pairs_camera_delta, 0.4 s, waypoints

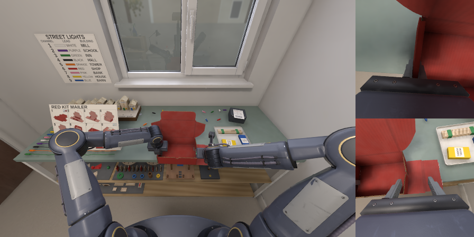R 148 184 664, 3 18 98, 100 3 -3, 70. L -114 220 756, 0 64 77, 100 1 -1, 9. Base. Head 0 40. Camera 1412, 0 -76 -64

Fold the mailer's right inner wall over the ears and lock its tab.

R: position x=+68 y=+52 z=-24 rotation rx=+4.8 ry=+0.5 rz=-0.1 | L: position x=+1 y=+7 z=+6 rotation rx=-0.1 ry=-0.4 rz=-0.4 grip=-9 | base forward=+0 left=-1 turn_left=+0.0
